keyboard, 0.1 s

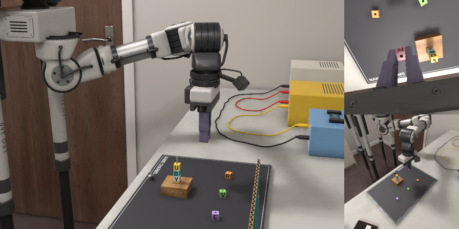R 75 349 978, 1 100 0, -26 0 -97, 13. Camera 482, 0 29 96, 100 0 0

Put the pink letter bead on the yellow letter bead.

> a17 s11 x13
